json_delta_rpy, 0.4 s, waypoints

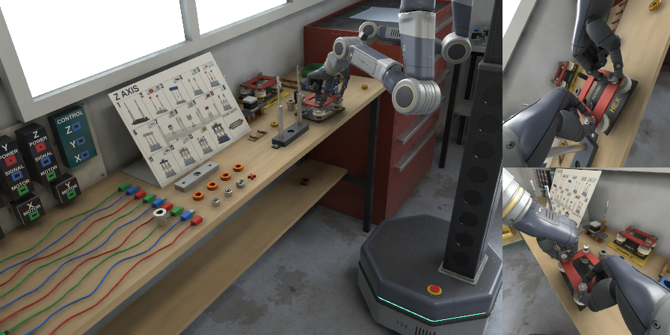R 390 55 79, -28 45 -85, 86 52 -1, 4, tips 15 32 124, 16 59 125, 6 43 72, -10 40 63, -21 39 57. L 402 158 80, 12 21 -97, -86 51 0, 4, tips 16 -33 125, 15 -60 126, 6 -44 72, -10 -41 64, -21 -40 58. Base. Camera -336 1414 698, 56 -65 -51, -79 -61 -8

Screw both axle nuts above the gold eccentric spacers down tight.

{"right": {"position": {"x": -1.5, "y": -0.6, "z": -0.5}, "rotation": {"roll": -0.2, "pitch": 0.1, "yaw": -31.7}, "grip": 0.00, "thumb": {"thumb_x": 1.1, "thumb_y": 11.2, "thumb_z": -2.6}, "index": {"index_x": 1.0, "index_y": -11.0, "index_z": -4.0}, "middle": {"middle_x": 0.0, "middle_y": 0.1, "middle_z": -4.7}, "ring": {"ring_x": -1.0, "ring_y": 0.0, "ring_z": -4.6}, "little": {"little_x": 1.0, "little_y": 1.0, "little_z": -3.0}}, "left": {"position": {"x": -0.4, "y": 0.5, "z": -0.4}, "rotation": {"roll": 0.0, "pitch": 0.1, "yaw": -30.6}, "grip": 0.00, "thumb": {"thumb_x": -0.2, "thumb_y": -13.7, "thumb_z": -4.0}, "index": {"index_x": 1.3, "index_y": 11.4, "index_z": -3.5}, "middle": {"middle_x": 0.0, "middle_y": 0.0, "middle_z": -3.0}, "ring": {"ring_x": 0.0, "ring_y": 0.0, "ring_z": -3.0}, "little": {"little_x": 0.6, "little_y": -0.4, "little_z": -1.9}}}
